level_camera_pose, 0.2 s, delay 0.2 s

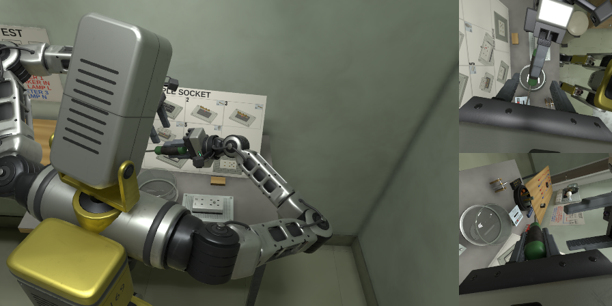R -116 701 757, -89 38 27, -36 -93 10, 29. L -143 637 763, 31 95 -7, -26 1 -96, 62. Base. Camera 925, 6 68 73, 100 -8 0
R471675439411538527464407510029 L464659441531595493474501404062 B500500500

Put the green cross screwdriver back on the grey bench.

R471675439411538527463407510000 L465663441
